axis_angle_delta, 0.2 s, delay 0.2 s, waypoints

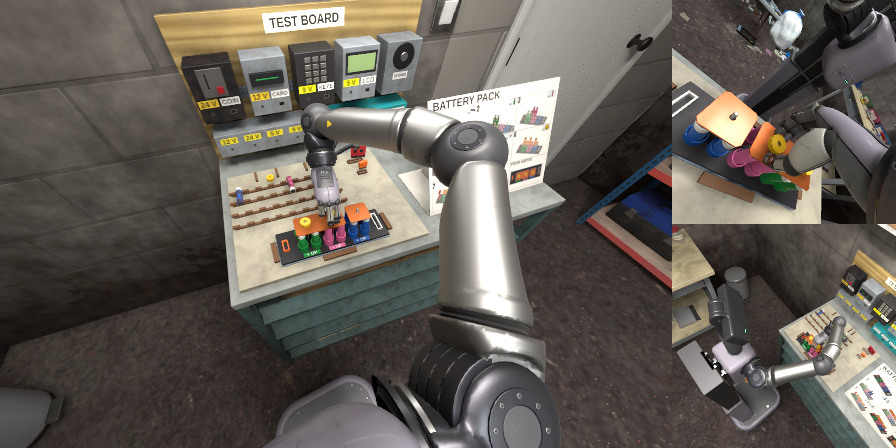R 461 -182 946, 0 0 -100, -96 29 0, 27, tips 13 20 104, 20 60 105, 5 59 105, -9 34 55. Base. Head -25 52. Camera 120 -33 1385, 56 -26 -79, -42 -91 0

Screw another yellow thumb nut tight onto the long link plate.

position: -0.1 0.0 0.1; rotation: 0.01 0.01 1.00 39.0; gripper: 2.6; thumb: 0.0 0.0 0.0; index: 0.0 0.0 0.0; ring: 0.0 0.0 0.0
base: 0.0 0.0 0.0
